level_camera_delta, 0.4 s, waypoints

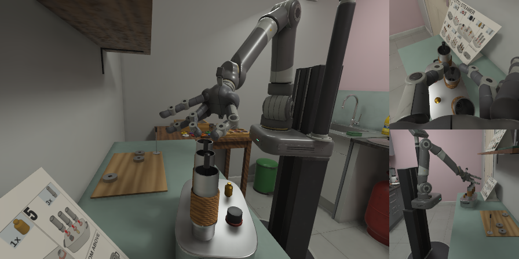R 36 114 449, -33 54 -77, -92 -1 38, 22, tips 0 -24 176, 30 124 158, 0 22 178, -30 124 158. Base. Camera 419, 1 24 97, 100 -4 0

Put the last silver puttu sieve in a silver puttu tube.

R472482649500499500499t500500500i500501499m500499500r500502498
